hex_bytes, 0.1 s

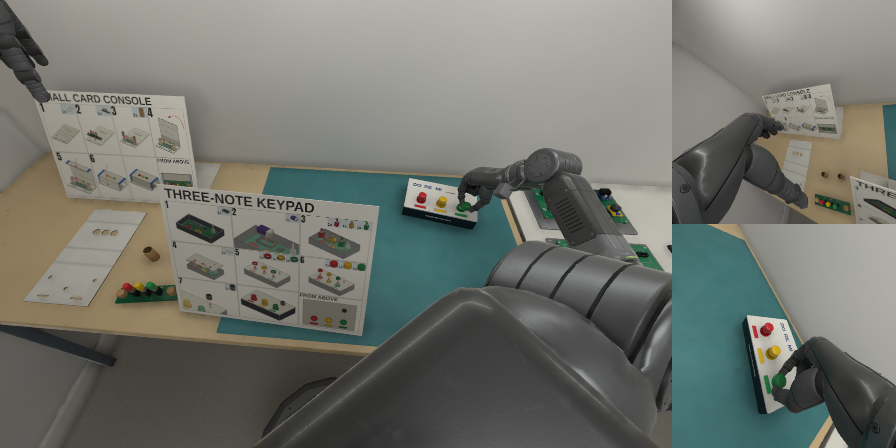R 350 562 497, -1 100 0, -53 0 85, 8, tips 16 30 124, 15 61 125, 7 45 63, -10 41 57, -22 42 51. L -400 177 388, -1 100 0, 57 0 -82, 96, tips 15 12 123, 21 -106 124, 4 -106 125, -13 -107 122, -28 -104 102. Base. Head -35 52. Camera 644, 0 79 61, 100 0 0

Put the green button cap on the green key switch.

7D98368188017F2829FFF800800800800800800800800800800800800800800800800800800800800800000800800800800800800800800800800800800800800800800800800800800
